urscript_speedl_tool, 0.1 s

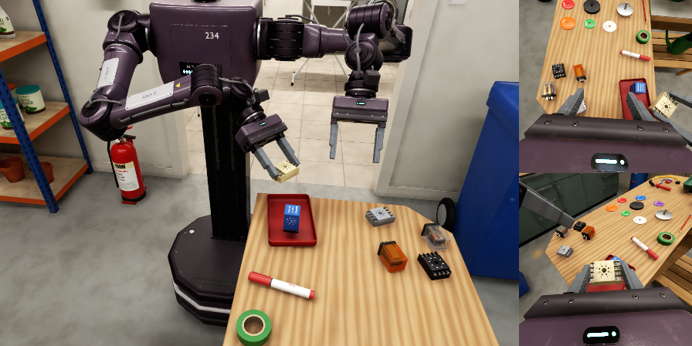R 58 461 675, 54 56 -63, -76 0 -65, 56. L 204 412 647, -9 82 -57, -99 0 16, 79. Camera 607, 0 58 82, 100 0 0

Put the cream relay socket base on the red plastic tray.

speedl(in_tool([-0.173, -0.060, 0.105, -0.25, -0.03, 0.14]), a=5) # right
rq_move(149) # right
speedl(in_tool([0.000, 0.000, 0.000, 0.00, 0.00, 0.00]), a=5) # left
rq_move(71) # left
